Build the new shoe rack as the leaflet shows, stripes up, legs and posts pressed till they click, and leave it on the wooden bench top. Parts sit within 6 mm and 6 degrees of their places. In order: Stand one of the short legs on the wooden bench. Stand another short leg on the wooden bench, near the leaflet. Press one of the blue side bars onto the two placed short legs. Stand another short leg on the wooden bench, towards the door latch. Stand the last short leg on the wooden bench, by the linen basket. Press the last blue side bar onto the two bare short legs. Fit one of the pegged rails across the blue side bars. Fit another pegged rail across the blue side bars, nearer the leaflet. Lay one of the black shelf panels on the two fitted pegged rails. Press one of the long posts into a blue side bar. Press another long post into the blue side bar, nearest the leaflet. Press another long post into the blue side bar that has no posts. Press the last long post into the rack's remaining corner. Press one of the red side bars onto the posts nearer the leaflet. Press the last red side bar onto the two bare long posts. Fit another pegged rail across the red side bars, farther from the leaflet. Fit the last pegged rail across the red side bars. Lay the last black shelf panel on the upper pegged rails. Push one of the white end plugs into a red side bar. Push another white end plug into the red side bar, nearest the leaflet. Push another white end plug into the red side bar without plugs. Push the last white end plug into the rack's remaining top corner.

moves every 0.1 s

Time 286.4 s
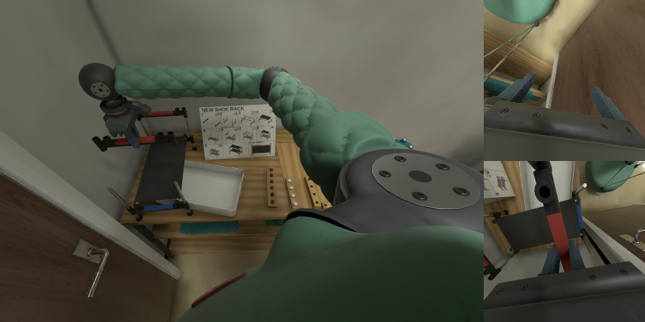C550 R413615363500600500511500401018e530582402 L426743205475587542410495456110e449622079 E462550

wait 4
R502498500
hold
R502498500
hold
hold
R501505493
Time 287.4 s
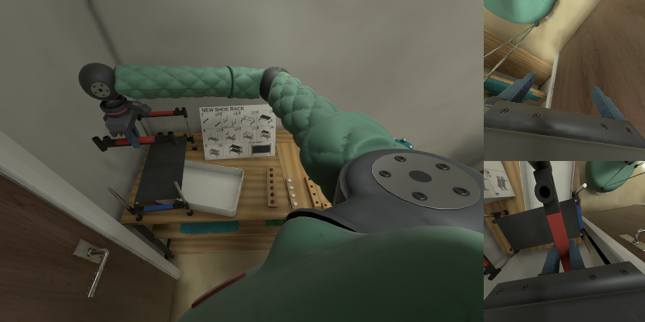C550 R413615363500600500511500401018e530582402 L426743205475587542410495456110e450622079 E462550

R500514485
R498523477500500499500
R497530470
R497533468500501499500
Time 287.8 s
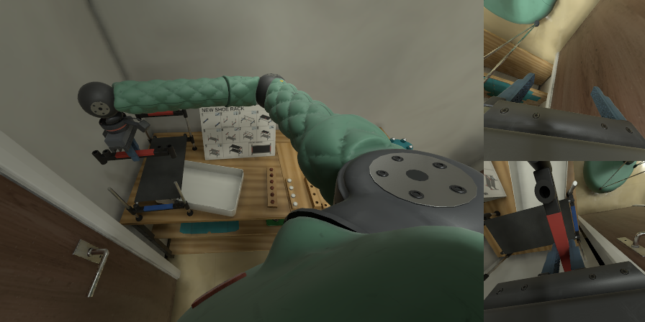C550 R411625354501600500511500401018e526588400 L426743205475587542410495456110e449622079 E462550

R498534467
R499529476500500499500
R500523485
R501519493
